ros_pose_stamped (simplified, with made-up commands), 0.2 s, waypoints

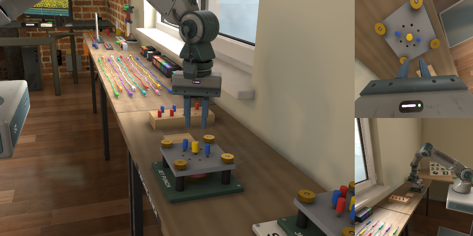R 584 -127 117, 0 0 -100, -92 40 0, 28. Base. Camera 327 -883 428, 25 90 -35, 96 -26 2
pose: {position: {x: 0.5835, y: -0.1272, z: 0.1173}, orientation: {x: -0.547, y: 0.837, z: -0.001, w: 0.001}}
gripper: {position: 0.0278}
base: {forward: 0.0000, left: 0.0000, turn_left: 0.000}

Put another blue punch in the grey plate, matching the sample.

pose: {position: {x: 0.5814, y: -0.0746, z: 0.1122}, orientation: {x: -0.634, y: 0.773, z: -0.001, w: 0.001}}
